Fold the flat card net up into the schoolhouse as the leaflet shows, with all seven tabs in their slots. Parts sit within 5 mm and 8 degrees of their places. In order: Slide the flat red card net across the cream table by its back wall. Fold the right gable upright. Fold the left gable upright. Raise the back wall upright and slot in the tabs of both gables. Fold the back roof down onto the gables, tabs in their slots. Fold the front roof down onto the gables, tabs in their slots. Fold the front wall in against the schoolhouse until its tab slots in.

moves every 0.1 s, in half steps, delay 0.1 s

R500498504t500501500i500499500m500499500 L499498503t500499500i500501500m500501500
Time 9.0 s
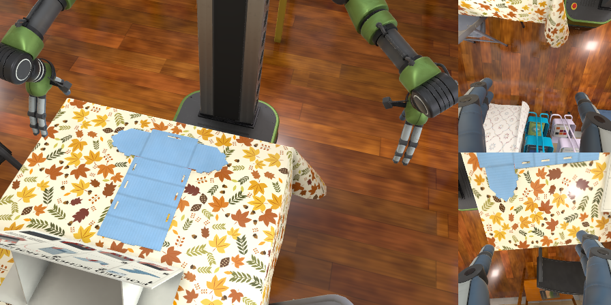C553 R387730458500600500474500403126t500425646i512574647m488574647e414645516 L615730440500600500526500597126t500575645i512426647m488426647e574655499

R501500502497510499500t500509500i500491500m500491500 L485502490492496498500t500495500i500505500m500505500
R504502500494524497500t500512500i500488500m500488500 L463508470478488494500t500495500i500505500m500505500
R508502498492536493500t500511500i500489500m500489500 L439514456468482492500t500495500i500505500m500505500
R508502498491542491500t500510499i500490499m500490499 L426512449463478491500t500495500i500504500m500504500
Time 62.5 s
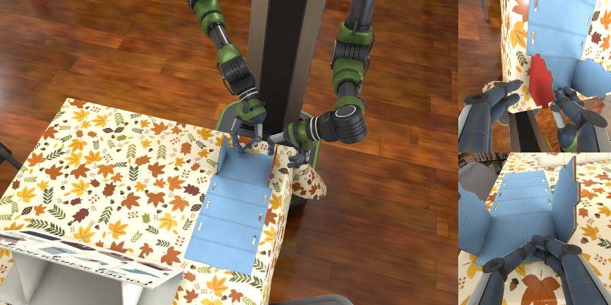C553 R514775462479561423404500526000t500494644i512504646m488502645e480727590 L540758443467594509409466524046t500532646i512469647m488469647e592729517

R505480509504500500500 L484438513
R511468519504500500500 L487428514
R517462534508500498500 L492438514
R523464551510500497500 L494462510
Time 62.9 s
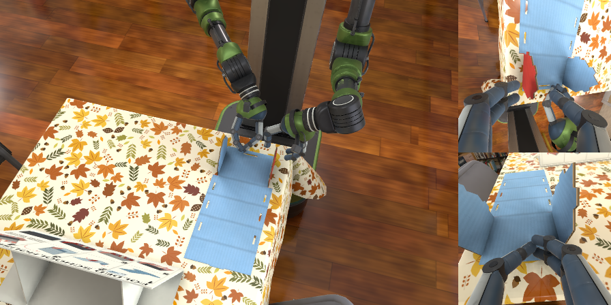C553 R515772463479562425403500526000t500494644i512504646m488503646e479727590 L538749445467594509409466524046t500532646i512469647m488469647e591729516

R523472549510500497500
R514484533
Rt500501500
R503498505502500499500m500499500
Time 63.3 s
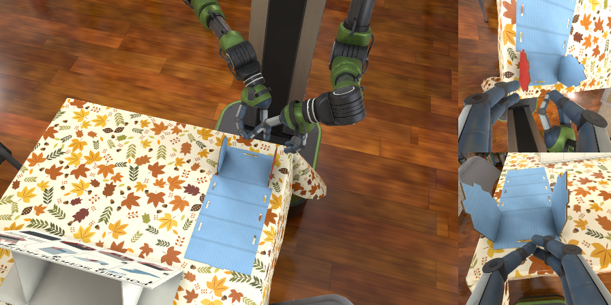C553 R518768471480566428403500526000t500494644i512504646m488503646e475725593 L537745446467594509409466524046t500532646i512469647m488469647e591729515

hold
hold
R480486518509494491500 Lt500496500i500505500m500505500
R458476532517488481500t500494501i500507501m500506501 Lt500488500i500512500m500512500
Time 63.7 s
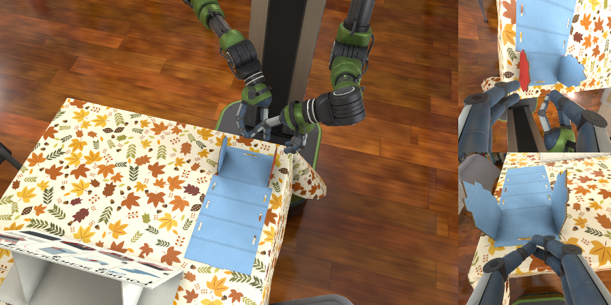C553 R518768471481567428403500526000t500494644i512504646m488503646e475725594 L537745446467594509409466524046t500532646i512469647m488469647e591729515

R428474539523484476500t500482501i500516501m500519501 Lt500493499i500506499m500506499
R406478533524484473500t500481501i500521501m500524501 L497498504497500499500t500498500i500503500m500503500
R391484526524486473500t500480500i500521500m500521500 L484496516488498495500t500498499i500502499m500502499
R385486520524486473500m500514500 L465494531474498489500t500488497i500510498m500510498
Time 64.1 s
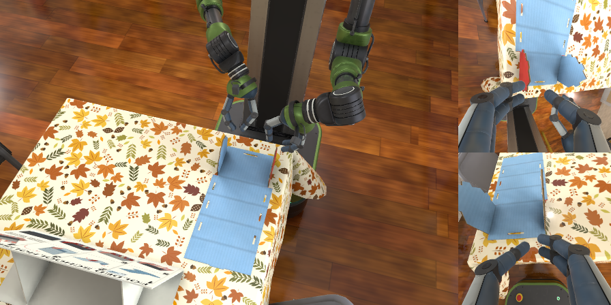C553 R508765476493577436402508520019t500480645i512517647m488517647e485723601 L537745446467594509409466524031t500524645i512477647m488477647e591729515

R386488504524486473500t500493500 L450494546463496486500t500498500i500502500m500502500
R390490487525488470500 L442492552457496485500t500496499i500504499m500504499
R406494454527488467500 L440492553456494486500t500489496i500509497m500510497
R425496422529490466500 L439494552455494488500t500499500i500501500m500501500
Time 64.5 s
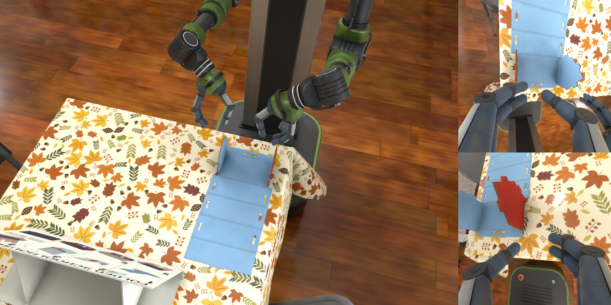C553 R490763478512584447403522514045t500469645i512530646m488530647e500727589 L530744451474596492407477528021t500519644i512481646m488481646e591730524

R442498399529490466500 L437500551456494490500t500495499i500505499m500504499
R452498387529492466500 L435508547454494491500t500508503i500495502m500494502
R459496383528492464500 L432516547455492493500
R461496382526492465500 L431524545456490495500
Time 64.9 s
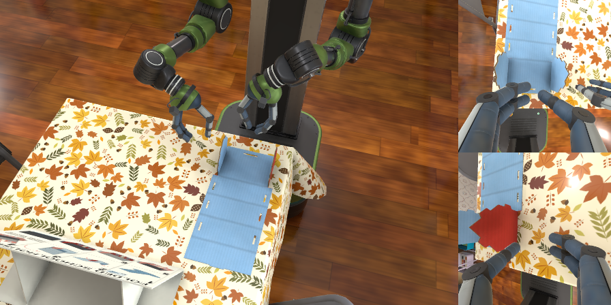C553 R480763463532587462409539513045t500468645i512531646m488531647e488731562 L519744459482592466404491528012t500514643i512486645m488485645e594731534

R469498382524494464500 L430528543457490496500t500502501m500498501
R479502384522494465500 L430532539458492498500
R498508389517496468500 L439536527465494499500
R516512396511496471500 L453536510473496501500
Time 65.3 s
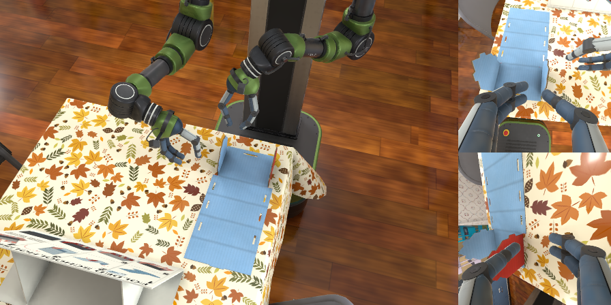C553 R475763444551582476418556516045t500468645i512531646m488531647e474725535 L507748465488582444403502524022t500520645i512482646m488481647e599731538

R532518405506498474500 L473536492
R540522414503500476500 L487534480
R537530439500502484500 L494534473
R528534464500502491500 L496534472
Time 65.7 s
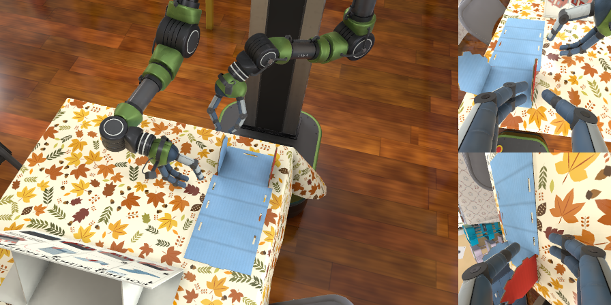C553 R478766427565574482429568518045t500468645i512531646m488531647e466714515 L501754464489575434402504521022t500520645i512482646m488481647e599731537

R517528486 L496534472
L496532472
L498522480
L499512489
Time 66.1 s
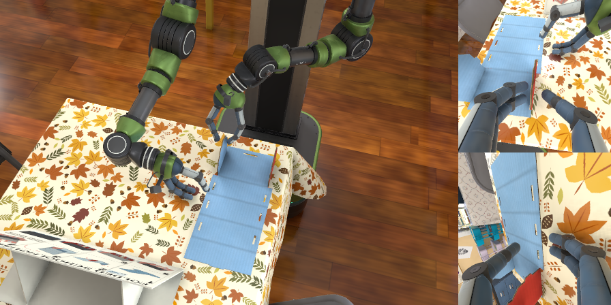C553 R482770422568571482432571519045t500468645i512531646m488531647e464709508 L500760459489575434402504521022t500520645i512482646m488481647e597731537

hold
hold
hold
Lt500497500i500502500m500504500
Lt500495500i500504500m500505500
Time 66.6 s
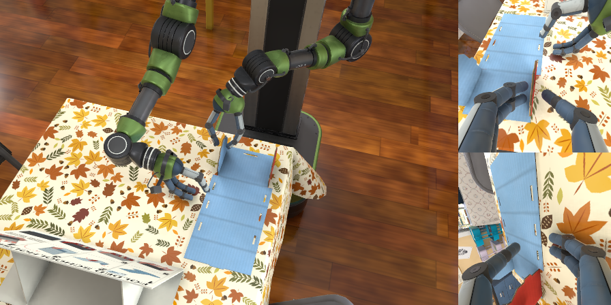C553 R482771422568571482431570519045t500468645i512531646m488531647e464709508 L500762458488575434402504522022t500520645i512482646m488481647e596731536

Lm500505500
Lt500495500i500504500m500505500
Lt500495500i500504500m500505500
Lt500495500i500504500m500505500
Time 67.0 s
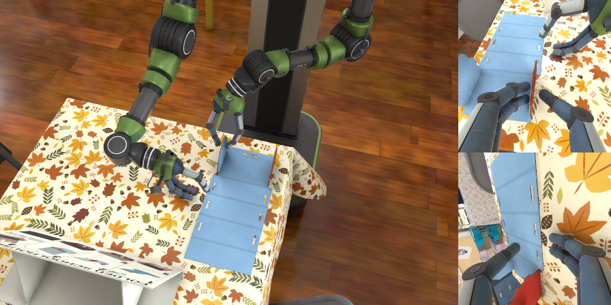C553 R482771422568571482431570519045t500468645i512531646m488531647e464709508 L500762458488575434402504522012t500515645i512485646m488486647e596731536

Lt500495500i500504500m500506500
Lt500495500i500504500m500506500
Lt500495500i500504500m500506499
Lt500501500i500504500m500501499
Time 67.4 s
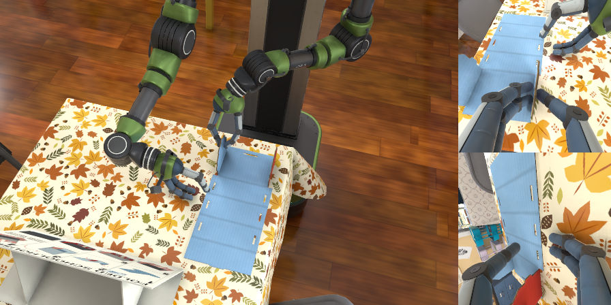C553 R482771422568571482431570519045t500468645i512531646m488531647e464709508 L500762458488575434402504522002t500509646i512490646m488491647e596731536

Li500504500m500500499
Lt500494498i500502499m500505498
Lt500483492i500508496m500513495
Lt500475486i500514492m500519491
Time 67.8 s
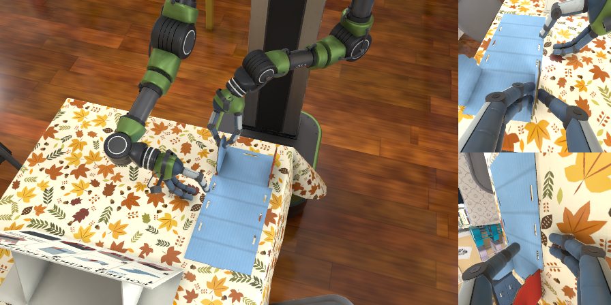C553 R482771422568571482431570519045t500468645i512531646m488531647e464709508 L500762458488575434402504522001t500510646i512493647m488492647e596731536

Lt500474484i500518490m500522488
Lt500476485
Lt500476486m500522489
hold
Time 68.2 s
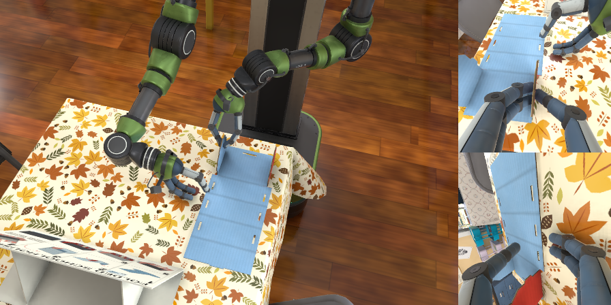C553 R482771422568571482431570519045t500468645i512531646m488531647e464709508 L500762458489575434402504522000t500506645i512493646m488493647e596731536

hold
R501500502 L503496510488500502500
L506496519476500506500
L508494527468500508500
L508492527466500509500
L506494519476500506500
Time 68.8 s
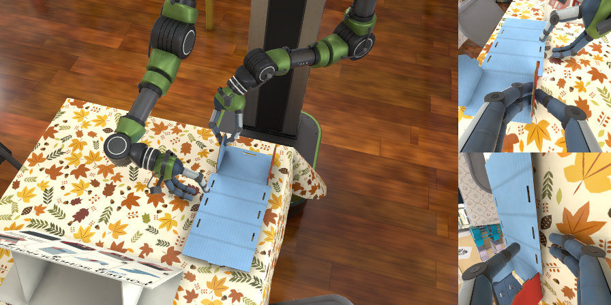C553 R482771422568571482431570519045t500468645i512531646m488531647e464709508 L500761460487567427402504521000t500506645i512493646m488493647e600731538

R503498501 L504496511
R514498497
R527498494 L501498502498500501500
R536498491
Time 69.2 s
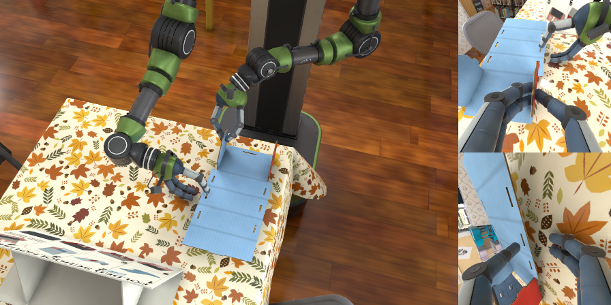C553 R482771422568571482431570519045t500468645i512531646m488531647e465708508 L501760462486559421402504520000t500506645i512492646m488493647e604731540

R541498491
R541498491
R541498491 L501500502
R529498495
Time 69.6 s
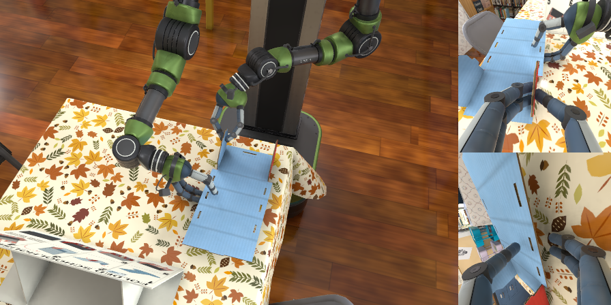C553 R488771420568571482431570519045t500468645i512531646m488531647e467709508 L501760462485559421402503520000t500506645i512493646m488493647e604731540

R517496498497500499500
R510484501492500502500 L500500496508500498500
R507470505484500504500 L497502490516500496500
R509460513476500506500 L496506484522500495500t500477487i500519490m500522488
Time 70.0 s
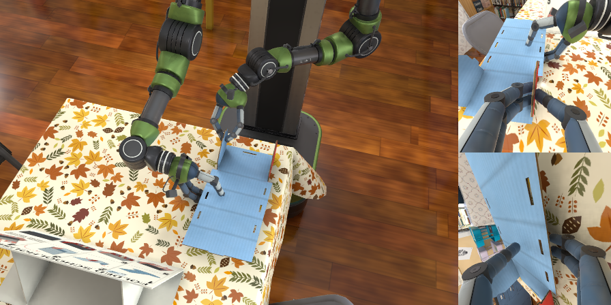C553 R492770419568571481431570518045t500468645i512531646m488531647e469711509 L501761462485560421402503521000t500506645i512493646m488493647e604731540

R510458522468500508500 L496508484522500495500
R510458531462500510500 L496512484522500495500
R510460535460500511500m500498499 L499514485519500494500
R511462540459500509500m500496499 L499512489515500494500
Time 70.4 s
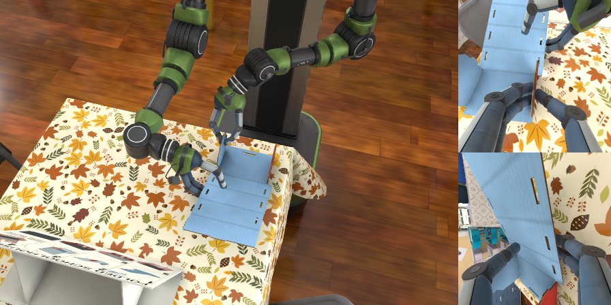C553 R493764421564570469428569506047t500468645i512531646m488534647e473718519 L500761459487569429402504521000t500506645i512493646m488493646e599731538

R511464542459500509500
R512468543460500511500m500495499
R514470542462500510500m500494499 L502508499
R510480531473500508500
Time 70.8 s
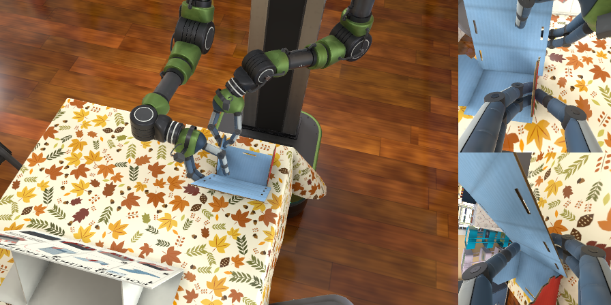C553 R495758428560564453424564490047t500468645i512531646m488534647e478725533 L500762458489574434402505521000t500506645i512493646m488493646e596731536

R505488518m500493498
hold
Rm500494499
R501498502 L503508501500500500500
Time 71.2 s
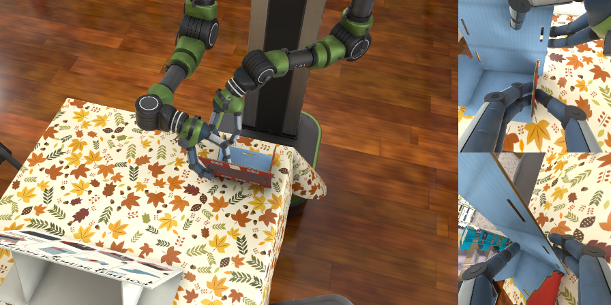C553 R496756431558560445422560483045t500468645i512531646m488531646e480727539 L500762458489574434402505521000t500506645i512493646m488493646e596731536

hold
hold
L498508501500500496500
L496508502499500494500
Rm500497500 L496508502499500494500
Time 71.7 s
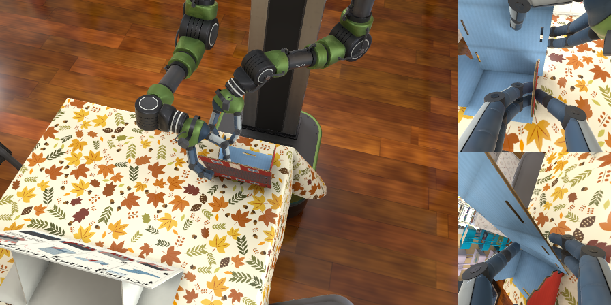C553 R496756431558560445422560483045t500468645i512531646m488530646e480727539 L499762458489574434402505521000t500506645i512493646m488493646e596731536

hold
hold
Rm500497500
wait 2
R501496515490500503500 Lt500478488m500523488
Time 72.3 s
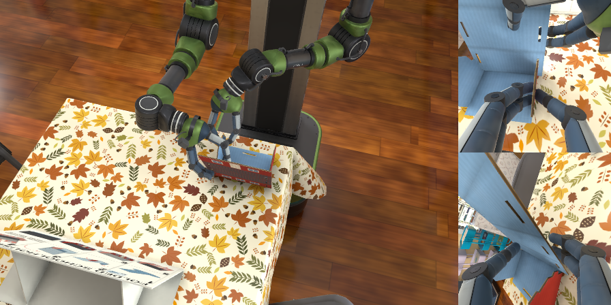C553 R496756431558560445422560483045t500468645i512531646m488530647e480727539 L499762458491574433403507521000t500506645i512493646m488493646e595731535

R504492528482498505500m500498500
R507490537474498507500
R508490539472500506500
R510492538472500506500
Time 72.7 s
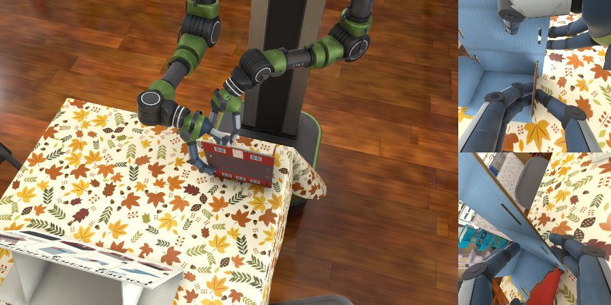C553 R497754435557556440420555476045t500468645i512531646m488530647e482729543 L499762458491574433403507521000t500507645i512493646m488493646e595731535

R509494536473500506500
R507496526482500505500m500499499
R503498514490500503500
hold
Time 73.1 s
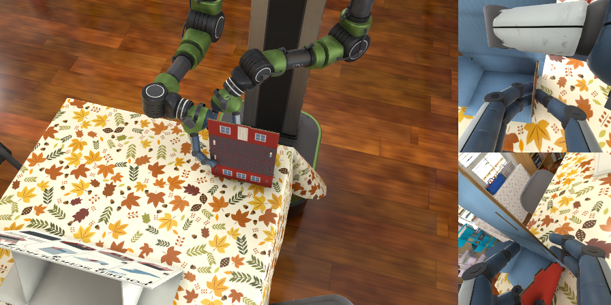C553 R498754440555549433419549469045t500468645i512531646m488530647e484730552 L499762458491574433403507521000t500507645i512493646m488493646e595731535

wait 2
Rm500499500
R502498504 L504508500
R503498510498500501500
R506498515494500501500
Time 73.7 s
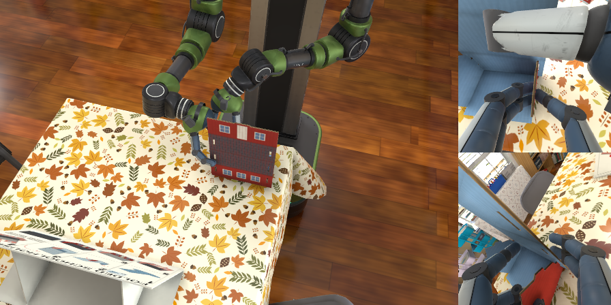C553 R498753440555549432418548468045t500468645i512531646m488531647e485730552 L499762458491574433403507521000t500507645i512493646m488493646e595731535

R503498514
hold
hold
hold
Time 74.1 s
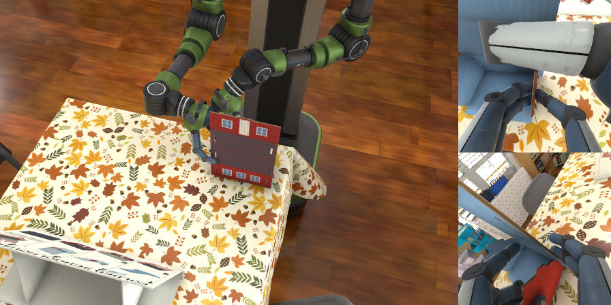C553 R498753442555547431418547467046t500468645i512531646m488532647e485731554 L499762458491574433403507521000t500507645i512493646m488493646e595731535

R482498501m500497499 L503504501t500484492i500515493m500518491
R462498498 L503500501t500494498i500505498m500506498
R436498503m500497499 Lt500501500i500499500m500499500
R417498511m500499500 L502500499t500502500i500498500m500498500
R405500518503502501500m500501500 Lt500503500i500497500m500497500
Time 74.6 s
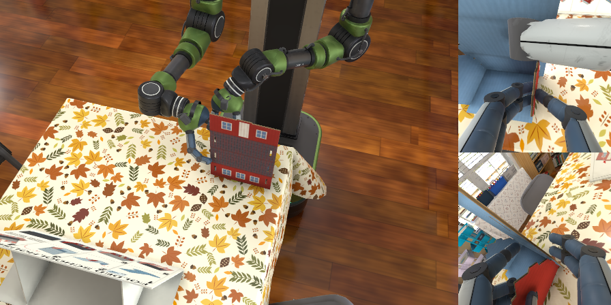C553 R493753442555547431418547467045t500468645i512531646m488530646e484730552 L499762458491574433403507522000t500508645i512492646m488492647e595731535

R405496518506502499500 L501498502t500504500i500496500m500496500
R420490508517502498500 L503486514t500510500i500491500m500491500
R440484494529500495500 L506470527t500508500i500493500
R463478482540500494500 L507460537
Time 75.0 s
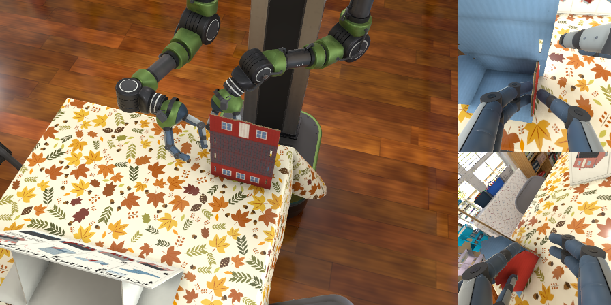C553 R478753444555549432419549469045t500468645i512531646m488530646e480729549 L499762458491574433403508521009t500513645i512487646m488487647e595731536

R480478477545502494500 L509456541m500498500
R492476473546502493500 L509454541
R498476471545502494500 L514458538499502503500
R503478473544502492500 L532474526496510505500
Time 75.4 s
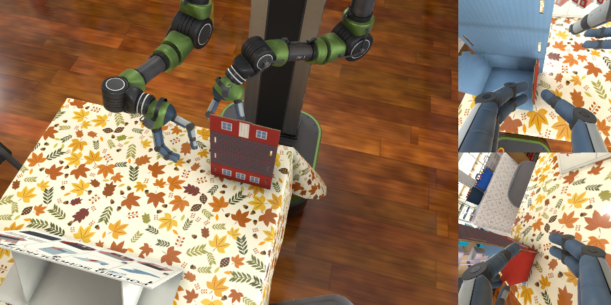C553 R473750441557561445420558483045t500468645i512531646m488531646e474727541 L500755465491574433403507521019t500519645i512482646m488482647e598731537

R512480473544502492500 L554492511493516508500
R528484473544502492500 L572506497490522510500
R548486471543502490500 L579512491489524513500
R565492473538502490500 L582516487487524514500
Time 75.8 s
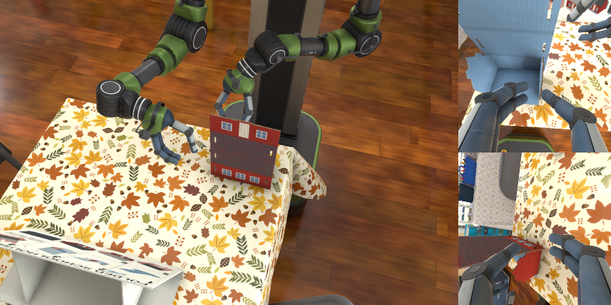C553 R474747436560571462423564499045t500468645i512531646m488531646e471724532 L507752467483571432404505529019t500519645i512482646m488482647e607730542

R579496477535502492500 L577516487487522514500
R584498479532500492500 L554512491490516510500
R587500480532500492500 L529504495
R589502479532500492500
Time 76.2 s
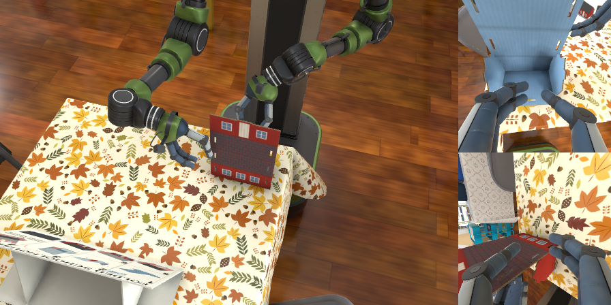C553 R486746432563574477427567514045t500468645i512531646m488531646e473722526 L519755465469565431409500541019t500519645i512482646m488482647e616727554

R588502477532500492500 L503500501
R589502479530500493500
R583500482527502492500
R559498488519502494500
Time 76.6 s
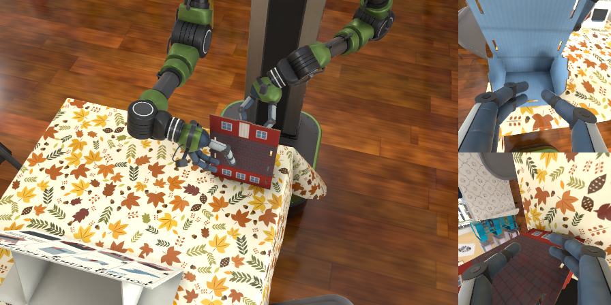C553 R501747429567574492430566526045t500468645i512531646m488531646e476720521 L520755465468564430409500542019t500519645i512482646m488482647e617727556

hold
R511498499
hold
R501498502500500500500
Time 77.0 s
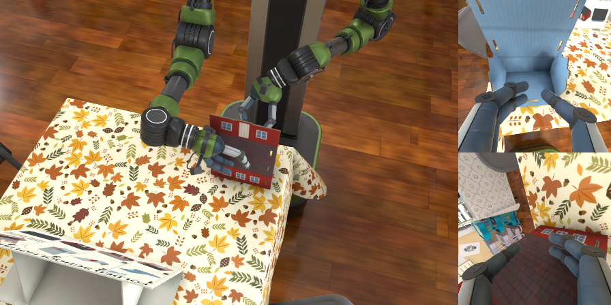C553 R508747427569573497432565533045t500468645i512531646m488531646e478719518 L520755465468564430409500542019t500519645i512482646m488482647e617727556

hold
Rt500508500i500492500m500492500 L497508499495502503500
Rt500512500i500488500m500489500 L494524494484508509500
Rt500511500i500489500m500489500 L492540489474510514500
